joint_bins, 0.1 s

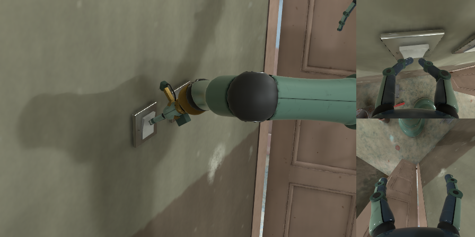R joints 127 7 -98 75 127 -96 -22, 356 51 1497, 0 0 -100, 0 100 0, 83, tips 0 -50 96, 0 49 97. L joints 45 109 -68 108 -139 33 -16, 326 539 1314, 64 45 -62, 57 -82 0, 7, tips 0 9 96, 0 -8 97. Torso joints 698. Camera -860 743 1930, 87 -19 -45, -21 -98 1

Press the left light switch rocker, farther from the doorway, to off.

128 128 128 128 128 128 128 255 128 128 128 128 128 128 127 126 130 123 132 127 123 20 128 128 128 128 128 128 128
